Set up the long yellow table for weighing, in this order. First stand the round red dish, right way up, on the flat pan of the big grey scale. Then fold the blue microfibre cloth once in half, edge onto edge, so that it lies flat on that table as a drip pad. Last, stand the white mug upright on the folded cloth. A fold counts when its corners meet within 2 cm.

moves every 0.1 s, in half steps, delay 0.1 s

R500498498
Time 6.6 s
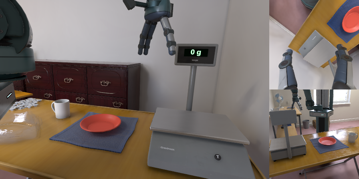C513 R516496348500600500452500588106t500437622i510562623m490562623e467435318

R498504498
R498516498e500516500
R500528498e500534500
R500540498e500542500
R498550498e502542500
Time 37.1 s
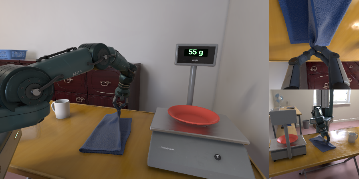C513 R484571440482595527402483491000t500494620i510507622m490507621e467500376

R521538504517514491500
R515536503511508494500i500494498
R509532503
R504526501502502498500
R502514500t500503499i500498499m500499500
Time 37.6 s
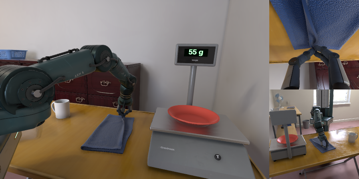C513 R488582442490592538401490499000t500494620i510507622m490506621e469504375

Rt500496500i500504500m500505501
Rt500490502i500508501m500509502
Rt500489501i500509501m500509501
Rt500492501i500508501m500506501
Rt500497501
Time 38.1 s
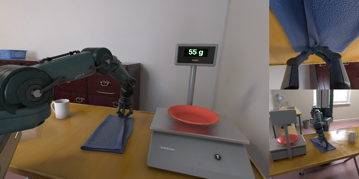C513 R489583443491592538401490500017t500484622i510515623m490515623e469504375

Ri500501500
hold
Ri500499500
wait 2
R515498495
R533498494
R545498492
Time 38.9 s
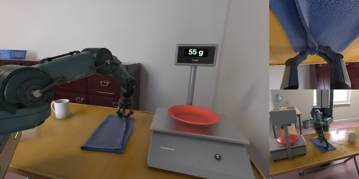C513 R492583442491592538401490500018t500483623i510516623m490516623e471506375

R547490492
R530464489
R504438489t500496499i500504500m500504500
R466428492498494498500t500488499i500512500m500512500
R434432493493488495500t500480500i500520500m500520500
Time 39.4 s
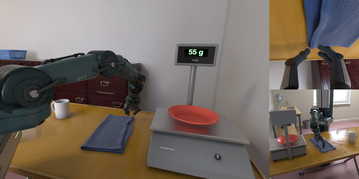C513 R496572440490592537400490498026t500479622i510520623m490519623e472501373

R414444497491486495500t500475500i500525500m500525500
R402454499489484496500t500476500i500528500m500528500
R400460499489484494500t500474500i500524500m500524500
R400462499489484494500t500482500m500516500
R399466502489482494500t500490500i500511499m500511499
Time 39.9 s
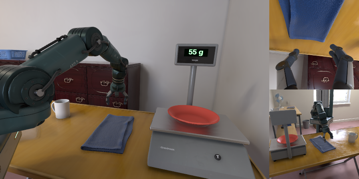C513 R473560440491596528401495486092t500446623i510553624m490553624e457486373

R397472504489482494500t500494499
R396478508489484494500
R394484508489484496500t500499500
R394490510489482496500
R395498512489482494500t500501500
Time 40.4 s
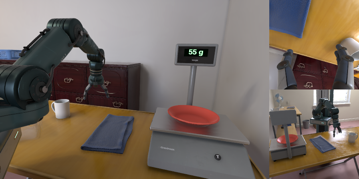C513 R445554442493598517405498470106t500438622i510561623m490560623e441483377

R397504516491484494500
R397508516491484494500
R395512516489484496500
R398514518491484495500
R405514517491486495500
